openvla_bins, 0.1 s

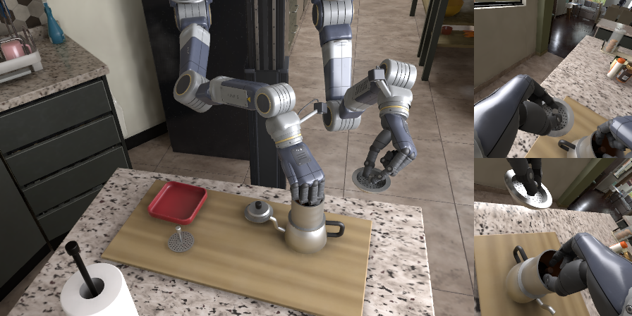R 161 94 914, 8 80 59, 44 51 -74, 7, tips 15 31 124, 15 63 125, 6 44 74, -10 40 66, -21 39 60. L 286 36 855, -57 80 18, -51 -51 69, 1, tips 15 -36 124, 16 -58 126, 7 -45 63, -10 -43 56, -22 -42 51. Base. Camera 795, -6 -78 -62

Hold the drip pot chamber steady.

128 128 128 128 128 128 4 128 128 128 128 128 128 128 128 128 128 128 128 128 128 128 128 128 128 128 128 128 0 128 128 128 128 128 128 128 128 128 128 128 128 128 128 128 128 128 128
